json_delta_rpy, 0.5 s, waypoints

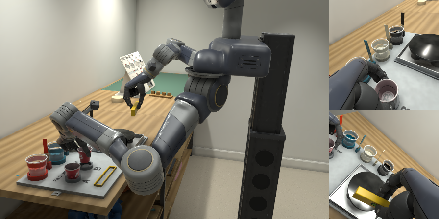R 392 -67 187, -2 4 -100, 100 9 -2, 12, tips 15 29 124, 24 55 126, 6 57 125, -10 43 56, -22 42 51. L 493 175 75, -26 -37 -89, -82 58 0, 36, tips 15 -20 124, 23 -71 125, 6 -70 125, -10 -43 56, -22 -42 51. Base. Camera 6 1075 538, 21 -93 -29, -97 -23 4

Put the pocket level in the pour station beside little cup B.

{"right": {"position": {"x": -0.1, "y": 0.0, "z": 0.2}, "grip": 0.00, "thumb": {"thumb_x": 2.9, "thumb_y": 12.4, "thumb_z": -3.1}, "index": {"index_x": -1.9, "index_y": -9.1, "index_z": -3.4}, "middle": {"middle_x": -0.3, "middle_y": -3.9, "middle_z": -1.8}, "ring": {"ring_x": -0.1, "ring_y": -0.6, "ring_z": 0.3}, "little": {"little_x": 0.5, "little_y": -0.4, "little_z": 0.3}}, "left": {"position": {"x": -2.1, "y": -0.9, "z": -22.6}, "rotation": {"roll": 0.7, "pitch": -0.6, "yaw": 0.2}, "grip": 0.22, "thumb": {"thumb_x": 0.9, "thumb_y": -9.9, "thumb_z": -1.9}, "index": {"index_x": -0.4, "index_y": 5.3, "index_z": -1.1}, "middle": {"middle_x": 0.5, "middle_y": 4.2, "middle_z": -1.2}, "ring": {"ring_x": 0.2, "ring_y": 0.5, "ring_z": 0.2}, "little": {"little_x": 0.4, "little_y": 0.0, "little_z": 0.0}}}
